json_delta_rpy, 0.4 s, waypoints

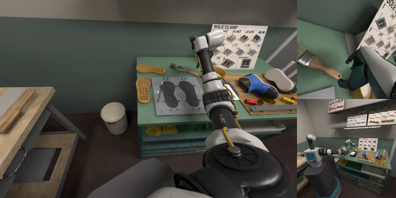R 501 -688 89, 0 0 -100, 51 -86 0, 31, tips 15 15 124, 15 78 125, 6 43 74, -10 41 66, -21 39 59. Base. Head -30 45. Camera 117 -47 496, 53 -35 -77, -50 -87 5

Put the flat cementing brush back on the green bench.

{"arm": {"position": {"x": 0.3, "y": 0.0, "z": -38.9}, "rotation": {"roll": -0.2, "pitch": -0.1, "yaw": -0.1}, "grip": 0.33, "thumb": {"thumb_x": 0.0, "thumb_y": -0.1, "thumb_z": 0.0}, "index": {"index_x": -0.1, "index_y": 0.2, "index_z": 0.0}, "middle": {"middle_x": 0.0, "middle_y": 0.1, "middle_z": 0.6}, "ring": {"ring_x": 0.0, "ring_y": 0.0, "ring_z": 0.3}, "little": {"little_x": 0.2, "little_y": 0.0, "little_z": 0.1}}, "base": {"forward": 0.0, "left": -0.1, "turn_left": 0.0}, "head": {"pan": 0.1, "tilt": 0.0}}
